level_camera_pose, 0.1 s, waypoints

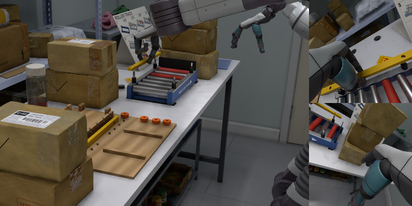R 447 451 2033, 0 100 0, -80 0 60, 119, tips 21 -14 152, 30 130 154, 6 130 155. L -27 484 1887, -4 100 2, 96 4 -26, 5, tips 22 -39 153, 24 -74 155, 9 -55 79. Base. Camera 617, 1 34 94, 100 -3 0
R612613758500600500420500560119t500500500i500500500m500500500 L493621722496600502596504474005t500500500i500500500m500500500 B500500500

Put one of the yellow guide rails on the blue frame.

R612612758500600501420500559119 L493625721497600503597504474000t501491498i502510497 B501500500
